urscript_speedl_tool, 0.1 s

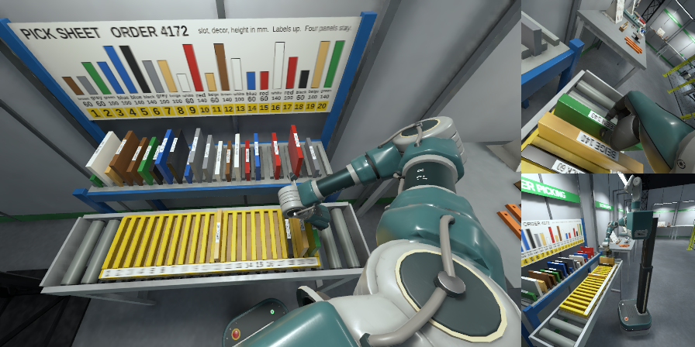R 190 666 293, 0 100 4, 100 0 5, 4, tips 15 33 123, 16 59 125, 6 45 63, -10 42 56, -22 42 51. Base. Head -26 52. Camera 1578, 0 79 61, 100 0 0

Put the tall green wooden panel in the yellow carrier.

speedl(in_tool([-0.005, -0.006, 0.011, 0.00, 0.00, 0.00]), a=5)
rq_move(255)
set_thumb([0.000, 0.000, 0.000])
set_index([0.000, 0.000, 0.000])
set_middle([0.000, 0.000, 0.000])
set_ring([0.000, 0.000, 0.000])
set_little([0.000, 0.000, 0.000])
set_base([0.000, 0.000, 0.00])
set_head([0.00, 0.00])
